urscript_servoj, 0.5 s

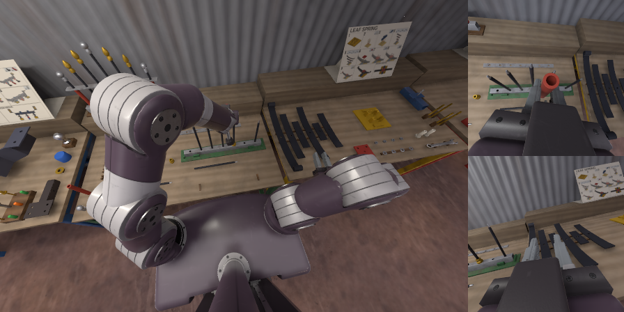R joints 88 37 76 66 -79 -90 1, 292 -495 235, 99 -15 0, -15 -99 1, 32. L joints -41 20 10 113 73 -22 -51, 487 -80 394, 72 -15 -68, -21 -98 0, 22. Torso joints 769. Base. Camera 5 -15 907, 48 -9 -87, -19 -98 0
servoj([1.5285, 0.6479, 1.3185, 1.1506, -1.3730, -1.5656, 0.0174]) # right
rq_move(168) # right
servoj([-0.7185, 0.3485, 0.1751, 1.9768, 1.2738, -0.3835, -0.8894]) # left
rq_move(195) # left
set_torso([0.769])
set_base([0.000, 0.000, 0.0000])

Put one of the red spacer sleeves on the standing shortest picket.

servoj([1.5288, 0.6480, 1.3190, 1.1506, -1.3746, -1.5670, 0.0163]) # right
servoj([-0.8456, 0.8002, -0.0494, 1.5443, 1.7657, -0.4123, -1.3780]) # left
rq_move(255) # left
set_base([0.000, 0.000, 0.0001])
